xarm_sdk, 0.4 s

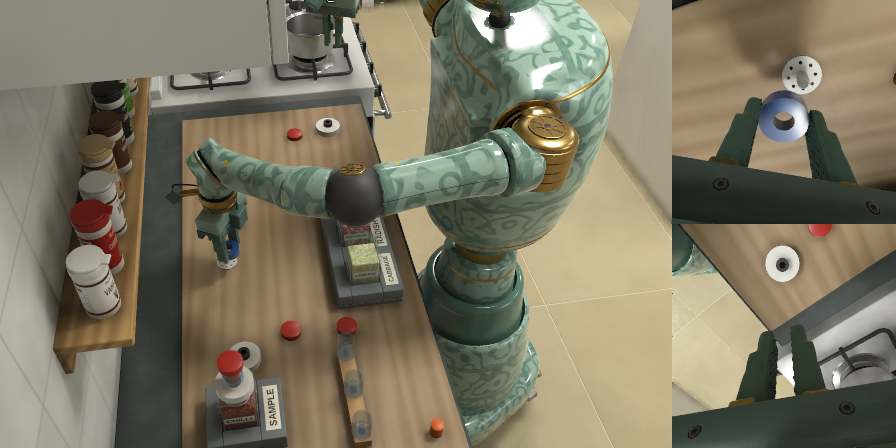R 301 -339 242, 0 0 -100, 92 -39 1, 14. L 580 108 76, -2 1 -100, -49 -87 0, 38. Base. Camera 517 1011 1037, -11 -69 -71, -99 16 0
right.set_servo_cartesian([301.3, -338.9, 241.7, 179.6, 0.1, 67.0])
right.set_gripper_position(105)
left.set_servo_cartesian([579.8, 108.0, 76.1, 179.9, 1.1, -29.5])
left.set_gripper_position(297)
base.move(0.0, 0.0, 0.0)

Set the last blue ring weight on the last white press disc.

right.set_servo_cartesian([300.9, -338.6, 241.9, 179.7, 0.1, 67.0])
left.set_servo_cartesian([590.3, 86.8, 66.2, 180.2, 0.6, -31.6])
left.set_gripper_position(252)
